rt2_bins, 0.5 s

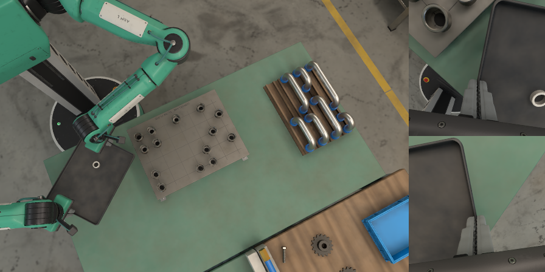R 605 -131 974, -1 -1 -100, 53 -85 0, 3. L 453 112 972, -1 0 -100, 52 -85 0, 3. Base. Camera 865 290 2081, -20 12 -97, 55 84 -1

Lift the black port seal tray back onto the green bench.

0 167 131 129 129 129 165 254 135 106 128 128 128 165 255 128 128 128
